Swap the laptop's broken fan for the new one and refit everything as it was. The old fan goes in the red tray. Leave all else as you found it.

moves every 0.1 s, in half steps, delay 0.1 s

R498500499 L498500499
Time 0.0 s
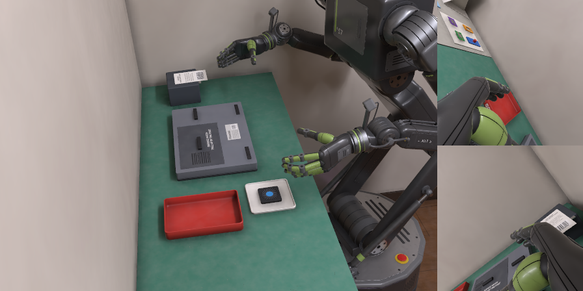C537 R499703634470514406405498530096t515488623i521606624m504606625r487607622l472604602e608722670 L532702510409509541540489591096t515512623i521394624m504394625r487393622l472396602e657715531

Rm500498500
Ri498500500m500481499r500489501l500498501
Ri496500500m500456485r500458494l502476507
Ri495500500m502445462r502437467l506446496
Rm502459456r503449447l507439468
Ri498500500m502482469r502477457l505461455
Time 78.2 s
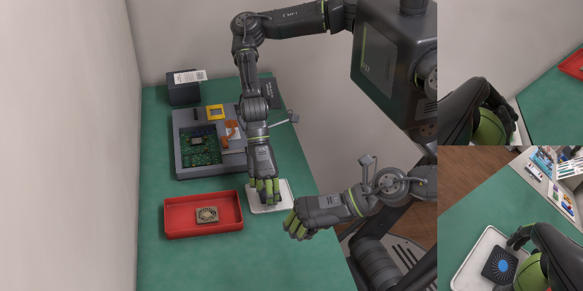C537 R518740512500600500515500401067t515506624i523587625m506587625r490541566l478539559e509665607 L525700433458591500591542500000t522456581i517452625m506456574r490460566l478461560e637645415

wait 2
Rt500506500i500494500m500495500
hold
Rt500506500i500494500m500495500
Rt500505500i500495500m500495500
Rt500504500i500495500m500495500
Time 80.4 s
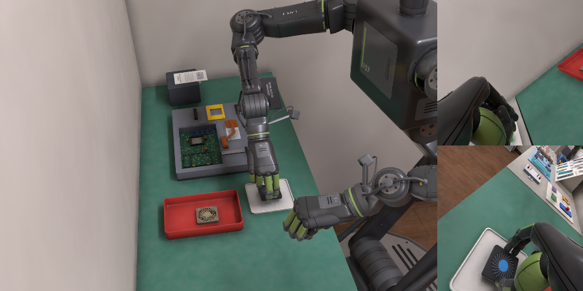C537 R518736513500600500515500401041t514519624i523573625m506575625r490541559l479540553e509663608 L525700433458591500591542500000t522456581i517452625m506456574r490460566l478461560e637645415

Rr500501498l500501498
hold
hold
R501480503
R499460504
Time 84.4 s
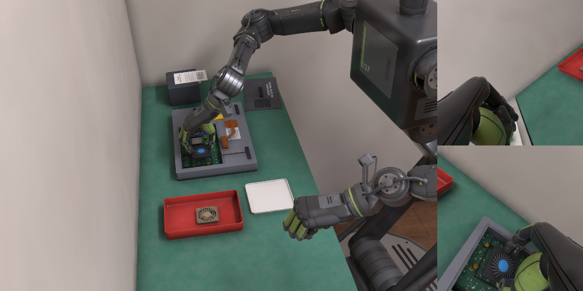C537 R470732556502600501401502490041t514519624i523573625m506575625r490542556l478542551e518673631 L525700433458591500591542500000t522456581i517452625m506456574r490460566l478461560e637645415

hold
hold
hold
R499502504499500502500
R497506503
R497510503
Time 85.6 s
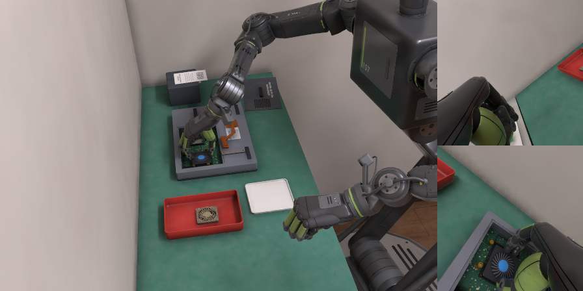C537 R469738556501600501401501490041t514519624i523573625m506575625r490542556l478542551e518676630 L525700433458591500591542500000t522456581i517452625m506456574r490460566l478461560e637645415

Rt501491500i500512500m500509500r500498508l501498506
R502494501t500487500i500514500m500511500r500499506l501497507
Rm500510500r500500503
R500494500m500505500r500500502
R499494502r500500502l500500502
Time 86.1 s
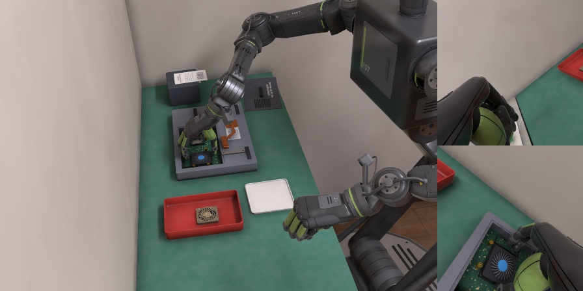C537 R470738555501600501401501490065t515507624i523587625m506587625r490541563l479539558e518676630 L525700433458591500591542500000t522456581i517452625m506456574r490460566l478461560e637645415

R501494503r500500502l500500501
R501488503r500500502
R501482503
R501474503e495482502
R501472503
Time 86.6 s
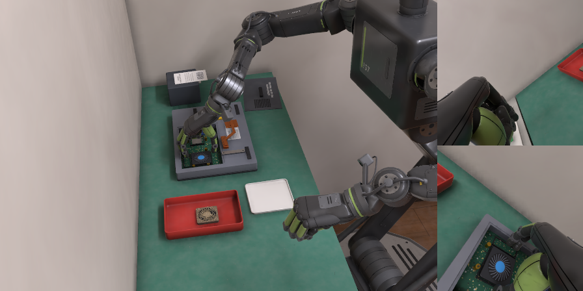C537 R469736556501600501401501490067t515506624i523587625m506588625r490541566l478539560e518675630 L525700433458591500591542500000t522456581i517452625m506456574r490460566l478461560e637645415

R502480501
R502492501
hold
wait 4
R502500501
hold
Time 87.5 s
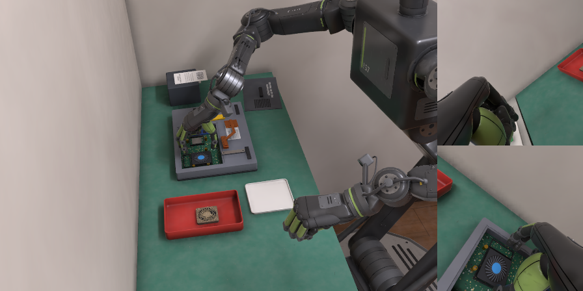C537 R469732555501600501401501490067t515506624i523587625m506588625r490541566l478539560e518672631 L525700433458591500591542500000t522456581i517452625m506456574r490460566l478461560e637645415

hold
hold
R504482506t500512500i500488500m500488500
R511466512
R531472534499498502500t500511500i500488500m500488500
R554490559t500510500i500488500m500488500
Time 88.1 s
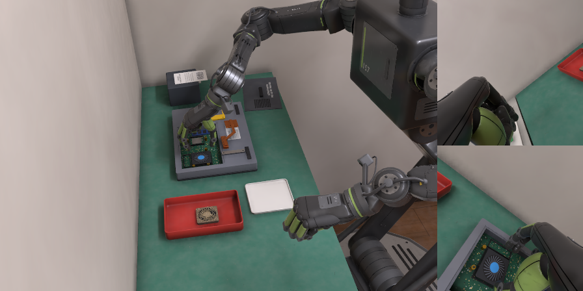C537 R470729556501600501401501490049t515514624i523578625m506579625r490541566l478539560e518671632 L525700433458591500591542500000t522456581i517452625m506456574r490460566l478461560e637645415

R567500576500496500500t500509500i500490500m500489500
R572500580500496500500t500509500i500495500m500494500
R569500575t500503500i500497500m500497500e559480575
R562502566500498500500t500499500i500499500e556478564
R544502549500498500500t501504499i500496499m500497499r500500499l500500499e545482547
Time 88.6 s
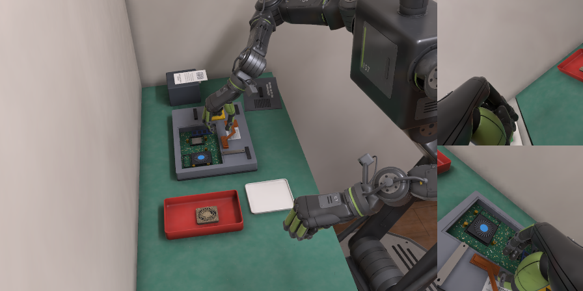C537 R485728573500600500401500487026t515526625i523566625m506566625r490541566l478539560e531668652 L525700433458591500591542500000t522456581i517452625m506456574r490460566l478461560e637645415

R531502534t500501500i500499500m500499500r500499500l501500500
R516498516t501506499i500498499m500498499r500500499l501500500
R506498506t500500501i500502500m500501500r500500501
hold
hold
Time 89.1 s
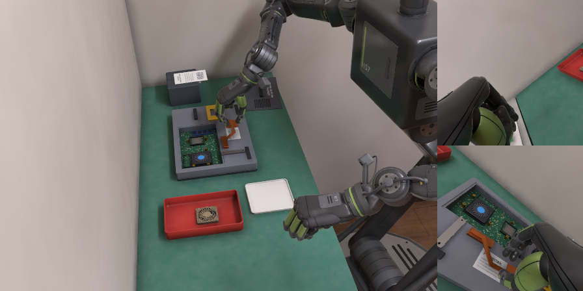C537 R494728582500600500401500486019t515530624i523564625m506564625r490540566l479539559e538665659 L525700433458591500591542500000t522456581i517452625m506456574r490460566l478461560e637645415

R500508500500498500500
R502518501500496500500t500500499
R503524499
R503524499500496500500
R503522499
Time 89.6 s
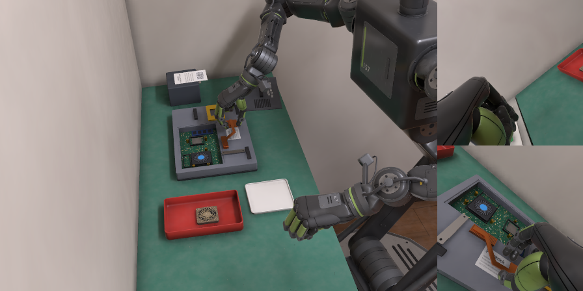C537 R494731582500600500401500485022t515528624i523566625m506565625r490540567l479539559e538666659 L525700433458591500591542500000t522456581i517452625m506456574r490460566l478461560e637645415

R502518501498498499500
R502512501
hold
hold
Rt500500501
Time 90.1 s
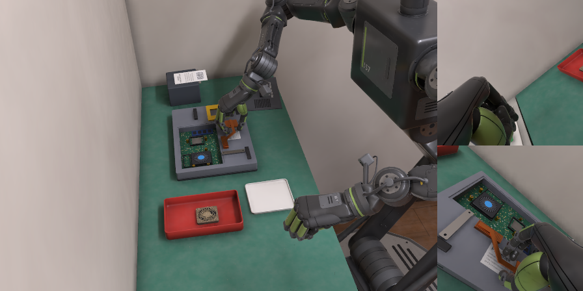C537 R495735582500600500401500483022t515529624i523566625m506565625r490540567l479539559e539668659 L525700433458591500591542500000t522456581i517452625m506456574r490460566l478461560e637645415

Rt500503501i500497501m500496501
Rm500496500
Rt500505500i500495500m500495500
Rt501506500i500493500m500494500
Rt501507500i500494500m500495500
Ri500494500m500495500
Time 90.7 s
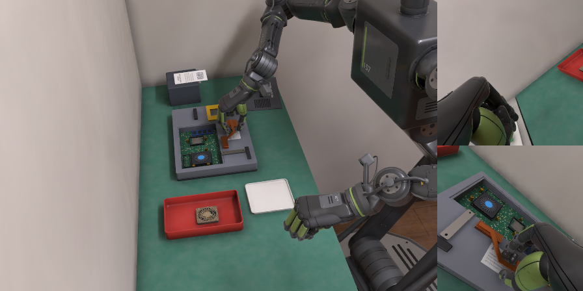C537 R495735581501600499402500483014t514530625i523559626m506558626r490540567l479539559e539667659 L525700433457591500591543500000t522456581i517452625m506456574r490460566l478461560e637645415

Rt501509499i500493500m500494500
Rt501510499i500494500m500494500
Rt500510499i500495499
Rt501510497i499495498m499498498r500500499
Rt502516494i498493497m499495496r500500497l500500498
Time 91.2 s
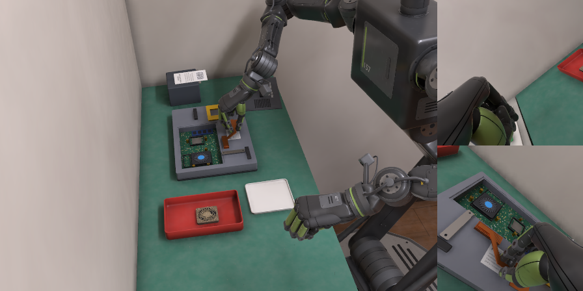C537 R495734581500600499402500483005t515533626i524553626m507553626r490540567l479539559e539667659 L525700433457591500591543500000t522456581i517452625m506456574r490460566l478461560e637645415

R499504504t502521492i498491496m499493495l500500497
R499498504i498492497r500500497
R497490501r500500497l501501497
R500482500r500500497
R502476501r500500497l501501498
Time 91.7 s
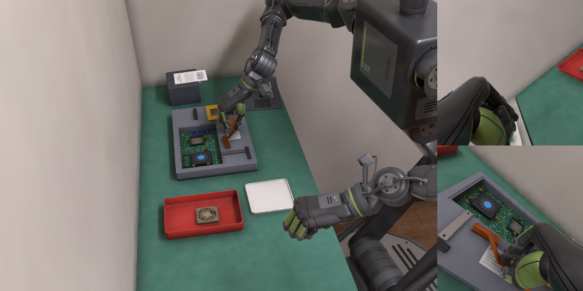C537 R494734582501600500401501483003t514535625i524553626m506554625r490540562l479539556e539667659 L525700433458591500591542500000t522456581i517452625m506456574r490460566l478461560e637645415

R502474501t503518494i498491496r500500497l500500498
R501480503
Rm499491496r500501497l500500498
hold
hold
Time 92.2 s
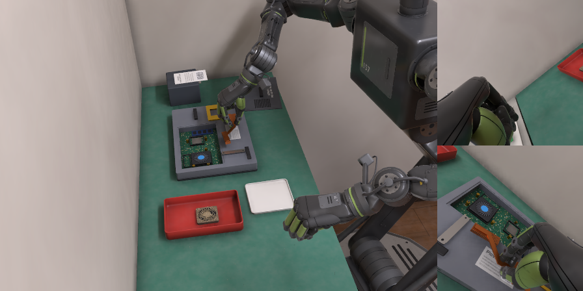C537 R494730582500600500401500483003t514535625i525553626m506554626r491541558l479540553e539666659 L525700433458591500591542500000t522456581i517452625m506456574r490460566l478461560e637645415

R491492495r499501499l500501499
R479486488499502502500
R457488479497504501500
R436494472496506501500r500501499l500501499e462506464
R423498465496506501500e454504455
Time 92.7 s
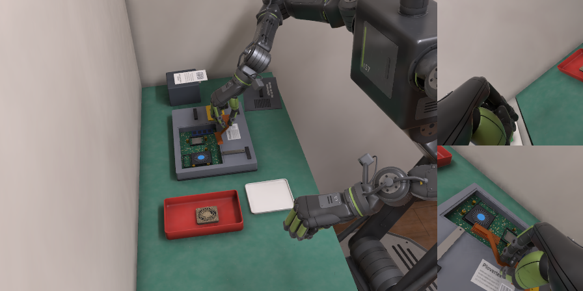C537 R487728578500600499401500485003t514535625i525553626m506554626r490542557l479541551e536666657 L525700433458591500591542500000t522456581i517452625m506456574r490460566l478461560e637645415

R418498461497506501500
R428502464497508501500
R440508471496508501500
R460522482
R477530492
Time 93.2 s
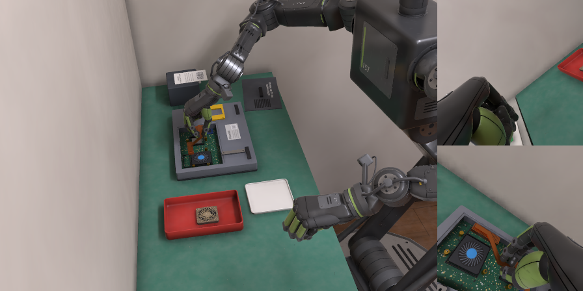C537 R468730569500600496400500491003t514535625i525553626m506554626r490542556l478542551e525669644 L524700433458591500591542500000t522456581i517452625m506456574r490460566l478461560e637645415

R492532499
R500528500
R502516501
R501504503499500502500
hold
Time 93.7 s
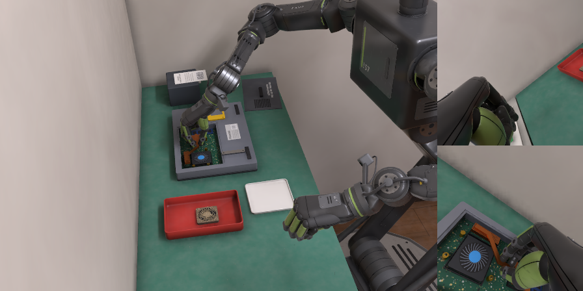C537 R466737568500600496400499491003t514535625i525553626m506554626r490542556l478542551e524673641 L525700433458591500591542500000t522456581i517452625m506456574r490460566l478461560e637645415

hold
R502498501503502503500i497490496m500491495r500501500
R502500501506502508500
R503502499506502508500
R504504499506502506500
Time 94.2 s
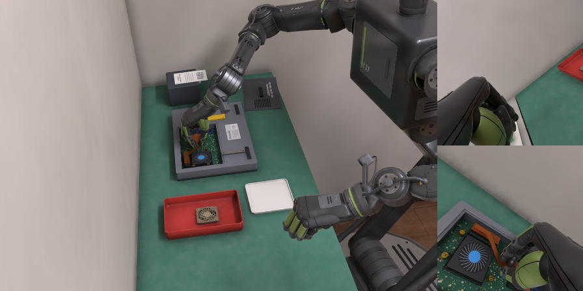C537 R466738568496600498400496492003t514535625i525552626m506554625r490543556l478542551e524673640 L525700433458591500591542500000t522456581i517452625m506456574r490460566l478461560e637645415

R503506499
R501510503
hold
R503502503
hold
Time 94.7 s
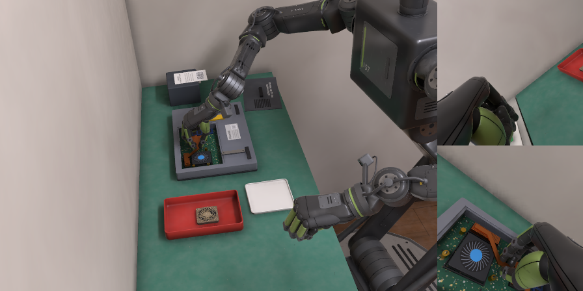C537 R466739568494600500400494493003t514535625i525552626m506553625r490543556l478542551e523675639 L525700433458591500591542500000t522456581i517452625m506456574r490460566l478461560e637645415

R502500501
hold
hold
R502494501
R502488501
R502484501
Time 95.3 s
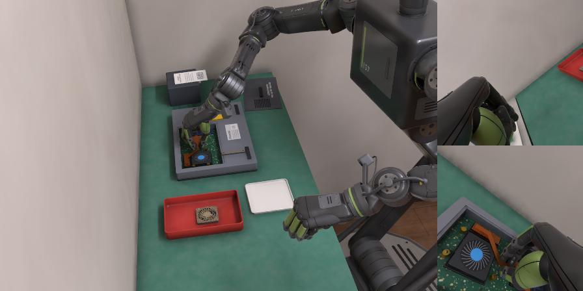C537 R466739568494600500400494493003t515535625i525552626m506554625r490543556l478542551e523675639 L525700433458591500591542500000t522456581i517452625m506456574r490460566l478461560e637645415

R500486500
R499490502
hold
hold
hold
